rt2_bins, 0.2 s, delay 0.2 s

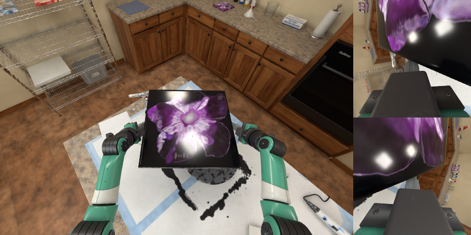R 622 -266 1166, 73 17 -67, 69 -19 70, 0. L 623 155 1168, 72 -17 -67, -69 -18 -70, 0. Base. Head 0 57. Camera 269 0 1783, 54 0 -84, 0 -100 0

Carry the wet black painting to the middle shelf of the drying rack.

0 128 128 128 128 128 128 255 128 128 128 128 128 128 255 132 130 132 128 128
